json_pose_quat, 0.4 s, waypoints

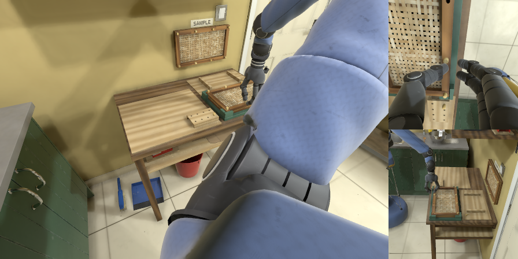R 190 -906 92, 2 0 -100, -81 59 -1, 19, tips 0 -22 178, 15 19 178, -15 19 178. Base. Head -63 42. Camera 88 -85 583, 34 -66 -67, -89 -45 0
{"arm": {"position": [0.190, -0.906, 0.092], "rotation": [0.006, -0.452, 0.892, -0.005], "gripper": 0.019, "thumb": [0.000, -0.022, 0.178], "index": [0.015, 0.019, 0.178], "middle": [-0.015, 0.019, 0.178]}, "base": [0.000, 0.000, 0.000], "head": [-1.099, 0.729]}

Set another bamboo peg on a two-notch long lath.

{"arm": {"position": [0.294, -0.798, 0.112], "rotation": [0.004, -0.452, 0.892, -0.003], "gripper": 0.017, "thumb": [0.000, -0.020, 0.177]}}
